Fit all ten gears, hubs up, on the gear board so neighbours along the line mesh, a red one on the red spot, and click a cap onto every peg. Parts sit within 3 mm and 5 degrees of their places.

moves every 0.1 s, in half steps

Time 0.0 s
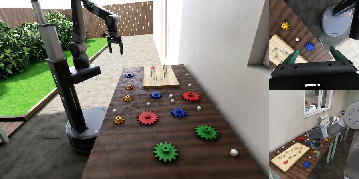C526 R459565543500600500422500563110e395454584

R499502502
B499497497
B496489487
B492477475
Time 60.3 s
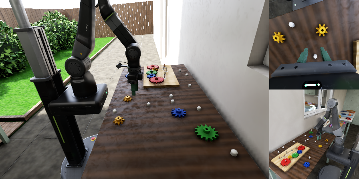C526 R493598438495600502524499597044e457458454

R445502404498520502500
R445506404499520504500
R445510404499518504500
R446520406500518502500
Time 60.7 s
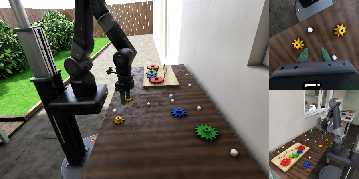C526 R479599415493600504540499592044e455459442

R449528412500518502500
R464534437498514502500
R481534465498510502500
R494524487
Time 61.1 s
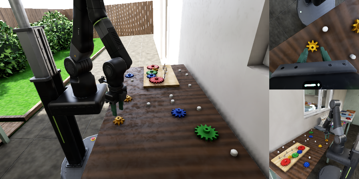C526 R472604402493600505549499587044e458463430

hold
hold
hold
hold
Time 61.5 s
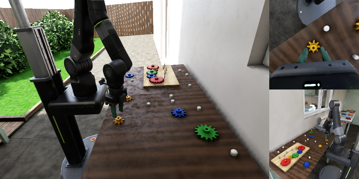C526 R471606401493600505550500586044e459463429

hold
R500502502
R499502504
hold
R500502502
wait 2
R496526497
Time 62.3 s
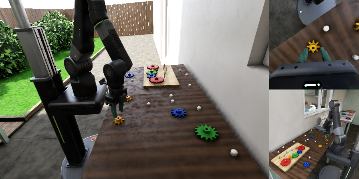C526 R471606401493600504550500586044e459464429

R495548493
R497546495
R498528500
R498512502
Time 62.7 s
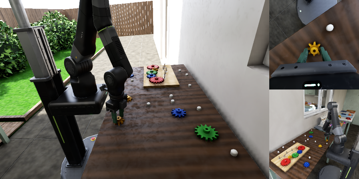C526 R471614400493600505550500586044e466469424

hold
hold
R498502502500500500460
R498502502500500500460
R500502502500500500460
